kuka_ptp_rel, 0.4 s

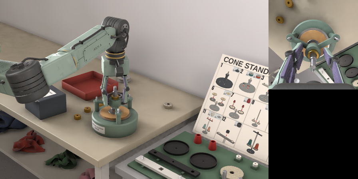R joints 104 101 -75 112 106 -99 -45, 528 -318 910, 0 0 -100, 83 -56 0, 54. Torso joints 591. Base. Camera -433 -1293 1571, 67 62 -42, 69 -73 2

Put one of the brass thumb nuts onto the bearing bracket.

PTP_REL {A1 -0.25, A2 0.96, A3 1.69, A4 -1.10, A5 1.39, A6 -1.42, A7 -0.21}
GRIP(54.2)
